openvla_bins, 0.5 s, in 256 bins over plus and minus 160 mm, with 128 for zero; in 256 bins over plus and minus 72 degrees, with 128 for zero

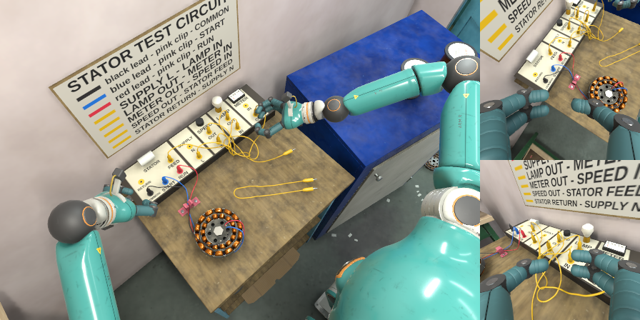R 47 -120 989, -91 8 41, 17 -83 53, 29, tips 0 -24 129, 12 23 131, -12 22 130. L -240 93 780, 17 -4 98, 94 31 -15, 29, tips 0 24 130, 12 -23 131, -12 -22 131. Base. Camera 942, -3 -46 -88

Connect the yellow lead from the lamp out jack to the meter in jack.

164 145 117 129 138 90 60 128 128 128 128 128 128 128 128 128 128 128 128 128 128 128 60 128 128 128 128 128 128 128 128 128 128 128 128
